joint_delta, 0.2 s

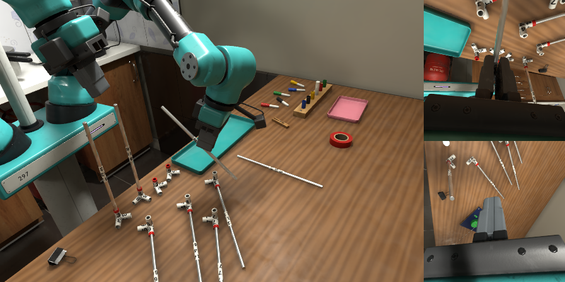R joints -21 19 106 -29 44 -73, 607 -155 339, 34 10 -93, 88 32 36, 0. L joints -19 58 65 -1 75 33, 701 21 136, -28 -21 -94, 21 -97 15, 7. Camera 1027 -472 533, -44 70 -55, 87 49 -8

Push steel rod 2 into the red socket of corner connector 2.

L497504477567579536493
